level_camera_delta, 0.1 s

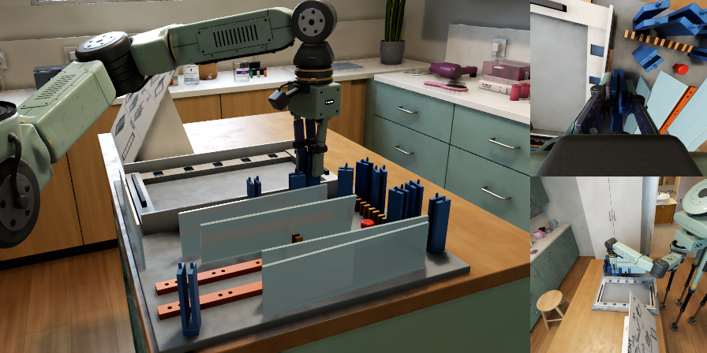R 77 301 810, 0 100 0, 54 0 -84, 18. Base. Camera 405, -1 37 93, 100 3 0

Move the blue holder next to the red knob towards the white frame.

R500509500500500500482 B500500500
